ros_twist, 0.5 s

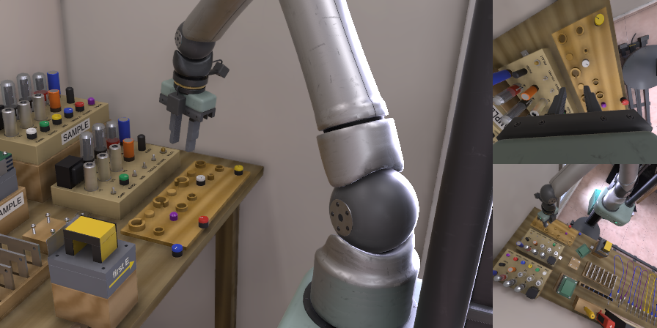R 487 -326 118, 14 0 -99, -95 27 -14, 33. Camera -54 745 660, 31 -84 -44, -93 -36 3

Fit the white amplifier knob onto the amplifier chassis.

twist: {linear: {x: -0.050, y: -0.051, z: -0.125}, angular: {x: 0.06, y: 0.23, z: -0.68}}
gripper: {position: 0.033}
